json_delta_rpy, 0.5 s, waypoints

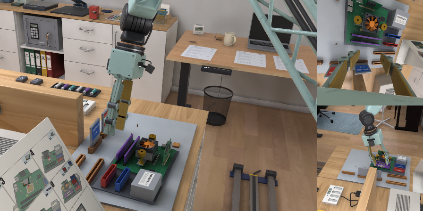R 615 -511 123, 7 32 -95, 2 95 32, 81. Base. Camera 290 388 682, 18 -87 -45, -97 -24 7

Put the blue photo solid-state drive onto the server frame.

{"arm": {"position": {"x": 53.2, "y": -12.5, "z": 27.7}, "rotation": {"roll": -16.8, "pitch": -26.7, "yaw": 0.5}}}
